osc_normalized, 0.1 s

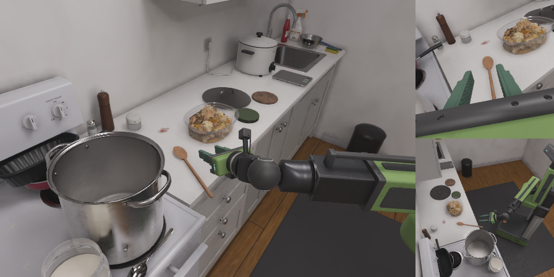R 411 673 1085, 87 28 -40, 31 -95 1, 44. Camera -253 837 1602, 80 -19 -57, -18 -98 6

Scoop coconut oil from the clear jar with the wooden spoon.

[-0.001, 0.000, -0.012, 0.000, 0.000, 0.000, 0.21]
